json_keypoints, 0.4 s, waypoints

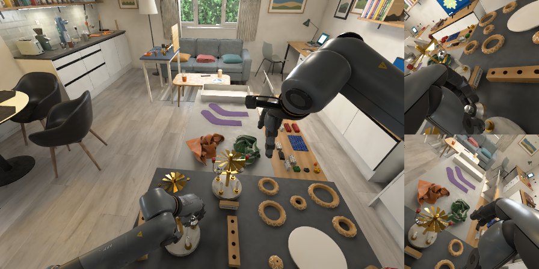R 538 -91 484, 0 0 -100, 100 0 0, 96, tips 17 -13 122, 29 106 123, 6 107 125, -18 107 121. L 446 100 157, 3 -1 -100, -76 65 -3, 27, tips 16 -22 124, 25 -65 125, 6 -66 124, -14 -43 56. Base. Camera 135 15 791, 78 14 -62, 17 -98 0
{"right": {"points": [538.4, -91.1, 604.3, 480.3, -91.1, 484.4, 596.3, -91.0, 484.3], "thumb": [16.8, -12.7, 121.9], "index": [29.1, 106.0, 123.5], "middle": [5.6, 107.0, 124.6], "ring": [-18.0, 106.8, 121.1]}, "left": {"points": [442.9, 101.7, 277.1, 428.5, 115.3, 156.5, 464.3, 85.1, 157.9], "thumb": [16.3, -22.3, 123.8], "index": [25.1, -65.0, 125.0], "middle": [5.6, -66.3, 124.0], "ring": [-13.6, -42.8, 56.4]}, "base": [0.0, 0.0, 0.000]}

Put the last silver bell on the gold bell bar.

{"right": {"points": [538.1, -91.1, 604.5, 480.0, -91.0, 484.5, 596.0, -91.0, 484.4]}, "left": {"points": [438.3, 100.8, 273.5, 429.6, 109.6, 153.1, 453.9, 89.1, 154.1], "thumb": [17.7, -34.6, 121.6], "index": [24.1, -57.9, 123.0], "middle": [5.6, -62.2, 122.5], "ring": [-13.5, -42.8, 56.4]}}
